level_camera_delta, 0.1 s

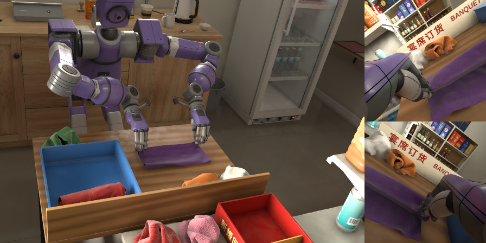R -18 885 1220, 19 93 -32, 35 -36 -86, 0, tips 13 46 125, 23 49 125, 2 50 128, -13 47 122. L 205 886 1311, 9 93 -35, -35 36 86, 0, tips 15 -40 125, 21 -51 126, 4 -47 125, -13 -47 122. Base. Camera 927, 8 52 85, 99 -16 0

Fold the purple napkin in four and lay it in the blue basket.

R496511509496500499501t504519493i497488495m502491495r500500500 L496511510496500499500t502479492i499512495m500504498r500499500 B500500500
